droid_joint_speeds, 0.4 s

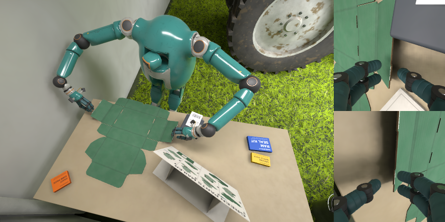R joints 57 70 -65 70 125 -65 -102, 498 -338 56, 5 57 -82, -19 81 55, 24, tips 0 -21 145, 12 20 147, -12 20 147. L joints 46 80 -62 97 128 -49 -81, 414 279 57, 7 -66 -75, -11 74 -67, 23, tips 0 21 146, 12 -20 147, -12 -20 147. Torso joints 484. Base. Camera 787 402 898, -50 -25 -83, -44 90 0

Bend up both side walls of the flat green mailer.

[-0.09, -0.11, 0.06, 0.01, 0.06, 0.05, -0.03, 0.90, 0.000, 0.012, 0.002, 0.000, -0.015, 0.000, 0.000, -0.015, 0.000, 0.05, -0.15, -0.06, 0.00, -0.16, 0.09, 0.12, 0.91, 0.000, -0.013, 0.000, 0.000, 0.015, 0.000, 0.000, 0.015, 0.000, 0.000, 0.000, 0.000, 0.000]
